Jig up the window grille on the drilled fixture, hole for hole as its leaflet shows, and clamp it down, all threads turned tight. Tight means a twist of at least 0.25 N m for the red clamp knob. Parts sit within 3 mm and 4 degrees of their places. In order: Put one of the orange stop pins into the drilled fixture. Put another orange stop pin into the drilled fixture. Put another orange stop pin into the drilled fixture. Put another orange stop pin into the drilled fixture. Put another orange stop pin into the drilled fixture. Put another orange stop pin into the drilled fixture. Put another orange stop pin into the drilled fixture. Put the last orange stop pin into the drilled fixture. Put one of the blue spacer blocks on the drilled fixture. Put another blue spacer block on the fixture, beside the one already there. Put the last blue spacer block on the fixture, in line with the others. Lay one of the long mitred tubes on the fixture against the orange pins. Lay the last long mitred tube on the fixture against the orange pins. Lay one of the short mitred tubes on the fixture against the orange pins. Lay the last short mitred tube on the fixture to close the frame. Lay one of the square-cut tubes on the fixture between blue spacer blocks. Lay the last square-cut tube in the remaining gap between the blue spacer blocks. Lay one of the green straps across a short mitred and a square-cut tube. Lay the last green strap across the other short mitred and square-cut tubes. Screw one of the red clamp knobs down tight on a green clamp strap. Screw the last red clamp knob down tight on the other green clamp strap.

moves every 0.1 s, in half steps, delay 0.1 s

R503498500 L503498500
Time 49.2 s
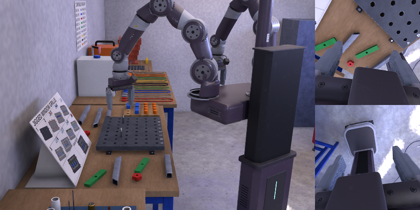C518 R580617695500600501583500555094e610504667 L464625616500600500583500556094e509515606

R503494500 L503492500
R503480500e501482498 L503478500e500482500
R503462500e501464498 L503462500e500464500
R503450500e501454498 L503450500e503454500
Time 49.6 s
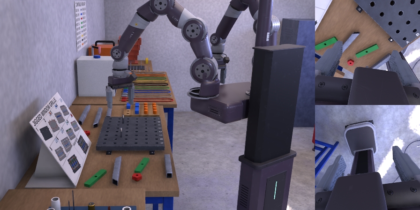C518 R580614695500600501583500555094e611503666 L464622617500600500583500556094e509513606

R504450498e504454495 L504448498e504454498
R504454498e502456497 L503452500e503456500
R503464500e495460504 L503462500e496462502
R500482500e491474508 L503482500e492476501
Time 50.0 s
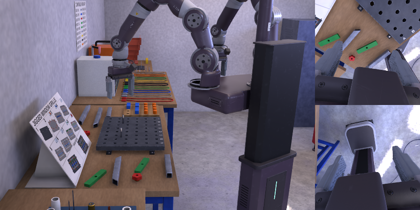C518 R580604695500600501583500555094e612493666 L464611616500600500583500556094e510504606

Re494488505 L501494498
hold
hold
hold
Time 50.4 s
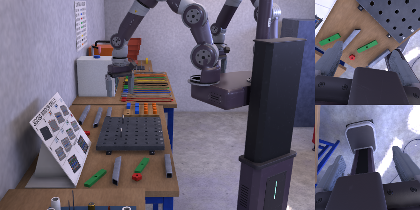C518 R579603695500600500583500555094e610490667 L464610616500600500583500556094e508500606

hold
B502499504
R503498500 B505497511
B509494521
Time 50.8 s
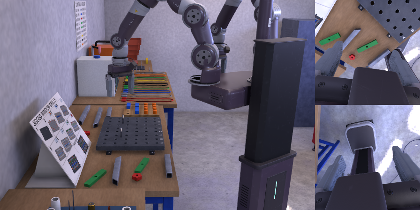C518 R579603695500600501583500556094e610490667 L464610615500600500583500556094e508500606

B513492531
B517490540
B521488548
B525486556
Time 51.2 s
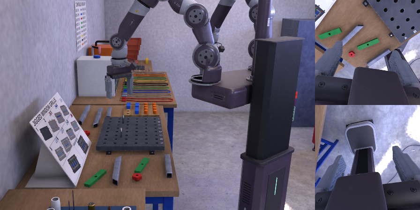C518 R570603700500600501577500564094e605490674 L464610609500600500577500564094e509500605

B528485563
B531483570
B533482575
B534481577
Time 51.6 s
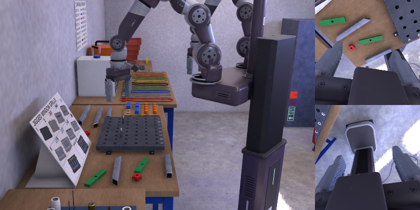C518 R552603706500600501563500578094e591490687 L465610597500600500563500578094e510500601

B535481580
B537481583
B536481581
B536480582
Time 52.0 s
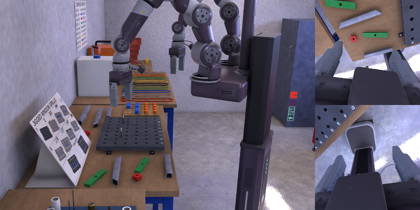C518 R528603710500600500543500590094e571490700 L469610583500600500542500591094e512500598

B535481579
B534482577
B531483572
B529484567
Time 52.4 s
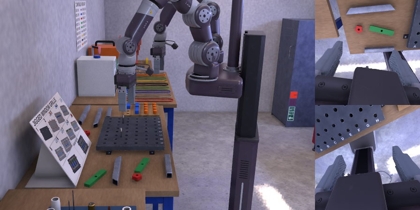C518 R501603706500600500518500598094e543490709 L477610569500600500518500598094e516500594

B527485560
B523487552
B519489545
R504498501 B516491536
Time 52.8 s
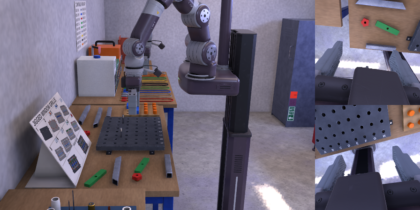C518 R487603702500600500504500600094e530489710 L484610562500600500503500600094e518500592

B512493527
B507495517
B503498508
hold
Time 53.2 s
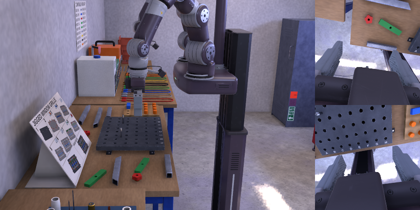C518 R481603698500600500497500600094e521489710 L487610559500600500496500600094e519500592

hold
hold
hold
hold
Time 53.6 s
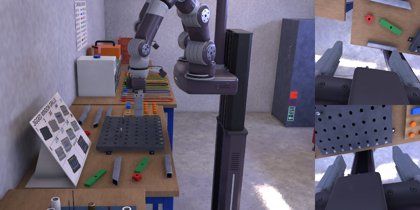C518 R481603698499600500496500600094e521489710 L488610558500600500496500600094e519500591

hold
hold
hold
R503498520500500500460
R504500542500500500460
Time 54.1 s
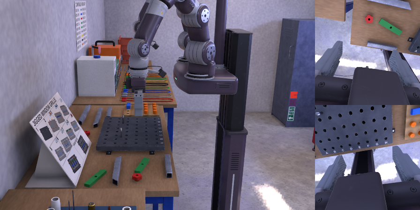C518 R481603698499600500496500600094e520489710 L487610559500600500496500600094e519500591

R509504572500500500460
R513510597500500500485
R521518610
R530524611
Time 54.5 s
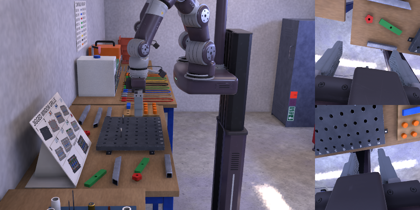C518 R482605715499600499496501600040e521490718 L487610559500600500496500600094e519500591

R537536605
R543546596
R547560587
R547570577
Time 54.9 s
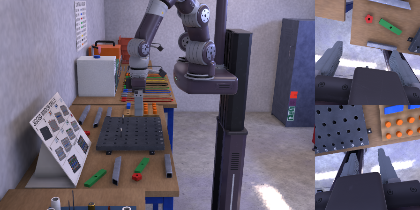C518 R489613736499600499496501600040e516494730 L487610559500600500496500600094e519500591

R545582568
R543590556
R537598545
R531602535
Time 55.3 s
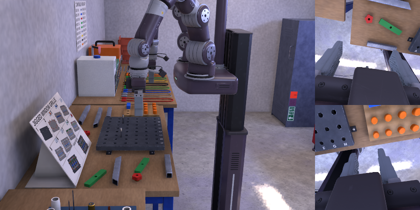C518 R497632750500600500496500600040e505508747 L487610559500600500496500600094e519500591

R524604525
R519606519
R513598509
R508584506
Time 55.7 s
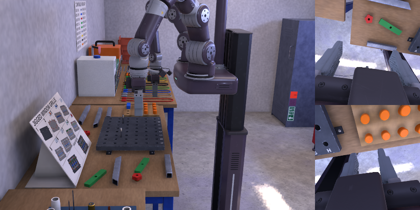C518 R501652755500600500496500600040e500525758 L487610559500600500496500600094e519500591

R504560501
R503538500
R503516500
hold
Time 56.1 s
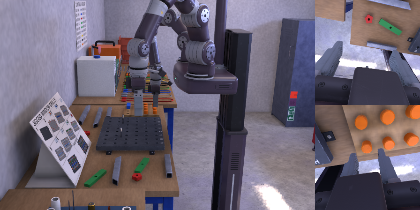C518 R502666756500600500496500600040e497539762 L487610559500600500496500600094e519500591

hold
hold
hold
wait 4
R500508500
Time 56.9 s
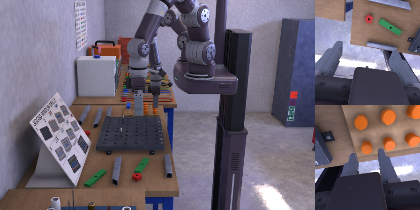C518 R502666756500600500496500600040e497540762 L487610559500600500496500600094e519500591

R498518499
R498526499
R498528499
R500526500
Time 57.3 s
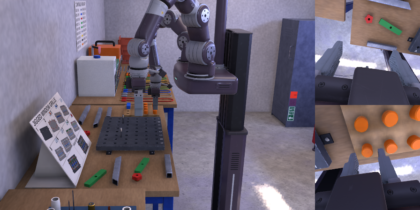C518 R502670755500600500496500600040e495544762 L487610559500600500496500600094e519500591

R502524501
R503520500
R503514500
R501508498
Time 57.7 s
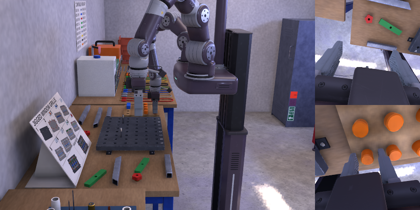C518 R502676755500600500496500600040e494549763 L487610559500600500496500600094e519500591

R500502500
hold
R502498501500500500460
hold
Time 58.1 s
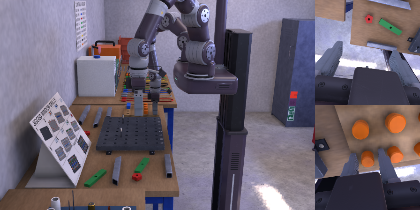C518 R502677755500600500496500600040e494551763 L487610559500600500496500600094e519500591

hold
hold
R503496500
R503484500
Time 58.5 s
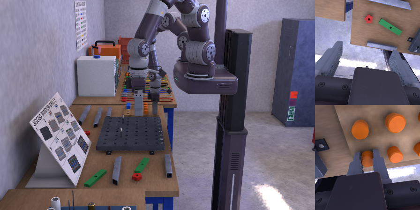C518 R502677755500600500496500600023e494551763 L487610559500600500496500600094e519500591

R501466498
R497442490
R492422477
R484422451
